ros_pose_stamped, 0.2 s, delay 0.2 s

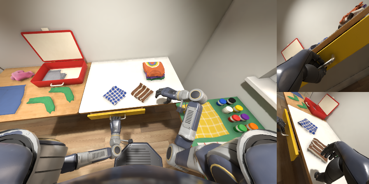R 445 -157 870, 15 19 -97, 61 76 24, 52, tips 15 13 125, 21 80 126, 4 81 125, -12 81 121, -27 83 109. L 363 156 681, 66 7 -75, -74 -8 -67, 0, tips 17 -50 120, 22 -59 124, 4 -51 127, -12 -61 121, -27 -80 109. Base. Head 0 54. Camera 116 2 1430, 57 0 -82, 0 -100 0
right_pose: {position: {x: 0.4448, y: -0.1567, z: 0.8702}, orientation: {x: 0.328, y: 0.937, z: 0.114, w: 0.038}}
right_gripper: {position: 0.0523}
right_thumb: {thumb_x: 0.0150, thumb_y: 0.0132, thumb_z: 0.1246}
right_index: {index_x: 0.0212, index_y: 0.0805, index_z: 0.1256}
right_middle: {middle_x: 0.0041, middle_y: 0.0805, middle_z: 0.1252}
right_ring: {ring_x: -0.0125, ring_y: 0.0806, ring_z: 0.1213}
right_little: {little_x: -0.0272, little_y: 0.0826, little_z: 0.1091}
left_pose: {position: {x: 0.3628, y: 0.1561, z: 0.6812}, orientation: {x: -0.696, y: 0.624, z: -0.238, w: 0.265}}
left_gripper: {position: 0.0000}
left_thumb: {thumb_x: 0.0168, thumb_y: -0.0498, thumb_z: 0.1198}
left_index: {index_x: 0.0218, index_y: -0.0585, index_z: 0.1238}
left_middle: {middle_x: 0.0040, middle_y: -0.0507, middle_z: 0.1266}
left_ring: {ring_x: -0.0122, ring_y: -0.0611, ring_z: 0.1209}
left_little: {little_x: -0.0273, little_y: -0.0798, little_z: 0.1094}
base: {forward: 0.0000, left: 0.0000, turn_left: 0.000}
head: {pan: 0.001, tilt: 0.950}

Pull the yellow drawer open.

right_pose: {position: {x: 0.4392, y: -0.1579, z: 0.8727}, orientation: {x: 0.328, y: 0.937, z: 0.116, w: 0.041}}
right_thumb: {thumb_x: 0.0149, thumb_y: 0.0133, thumb_z: 0.1246}
right_index: {index_x: 0.0207, index_y: 0.0808, index_z: 0.1249}
right_middle: {middle_x: 0.0038, middle_y: 0.0809, middle_z: 0.1251}
left_pose: {position: {x: 0.3543, y: 0.1548, z: 0.6840}, orientation: {x: -0.696, y: 0.622, z: -0.240, w: 0.267}}
left_thumb: {thumb_x: 0.0198, thumb_y: -0.0707, thumb_z: 0.1076}
left_index: {index_x: 0.0206, index_y: -0.0454, index_z: 0.1187}
left_middle: {middle_x: 0.0054, middle_y: -0.0334, middle_z: 0.1173}
left_ring: {ring_x: -0.0122, ring_y: -0.0582, ring_z: 0.1198}
left_little: {little_x: -0.0273, little_y: -0.0790, little_z: 0.1094}
base: {forward: -0.1003, left: -0.0109, turn_left: 0.001}
head: {pan: 0.003, tilt: 0.950}
